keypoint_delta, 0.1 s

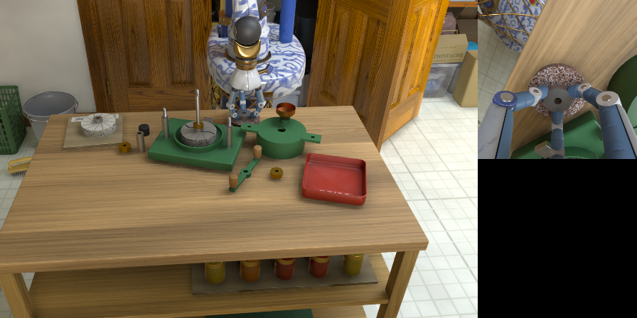R 31 727 1229, 0 100 0, 16 0 -99, 32, tips 0 -23 146, 20 12 145, -22 13 146. Base. Camera 761, 1 59 81, 100 -2 0

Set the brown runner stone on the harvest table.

R500502500501500487497500512t500499500i500500501m500500501 B500500500
